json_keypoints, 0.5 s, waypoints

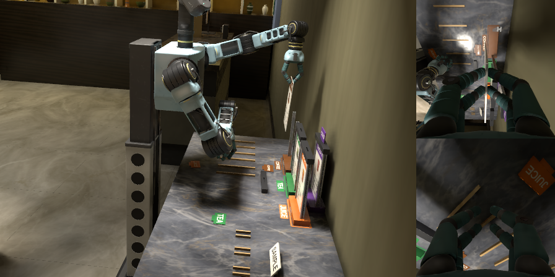R 230 80 66, 0 0 -100, -74 68 0, 14, tips 18 -15 131, 19 15 131, -19 15 131, -19 -15 132. L 493 180 402, -2 -9 -100, 100 1 -2, 0, tips 18 8 129, 19 -6 129, -19 -7 129, -19 8 130. Base. Camera 326 -1701 782, -9 94 -34, 99 11 5
{"right": {"points": [229.9, 79.3, 186.2, 242.5, 68.4, 66.2, 217.7, 91.1, 66.2], "thumb": [18.2, -14.9, 131.3], "index": [18.6, 14.9, 131.0], "middle": [-18.6, 15.1, 131.2], "ring": [-18.6, -15.2, 131.6]}, "left": {"points": [495.1, 191.0, 521.1, 503.0, 180.0, 401.4, 483.0, 179.9, 401.8], "thumb": [18.5, 8.4, 128.8], "index": [18.6, -6.3, 128.9], "middle": [-18.6, -6.5, 129.0], "ring": [-18.6, 7.9, 129.6]}, "base": [0.0, 0.0, 0.000]}

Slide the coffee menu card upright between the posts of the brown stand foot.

{"right": {"points": [229.5, 79.0, 186.4, 242.3, 68.0, 66.4, 217.2, 90.9, 66.4], "thumb": [18.2, -14.2, 131.1], "index": [18.6, 15.4, 130.9], "middle": [-18.6, 15.5, 131.0], "ring": [-18.6, -15.4, 131.5]}, "left": {"points": [526.9, 227.0, 570.5, 543.3, 218.5, 451.5, 523.3, 217.5, 450.5], "thumb": [18.5, 2.7, 126.3], "index": [18.6, 3.4, 124.2], "middle": [-18.6, 3.2, 124.6], "ring": [-18.6, -3.1, 123.9]}, "base": [0.0, 0.1, 0.000]}
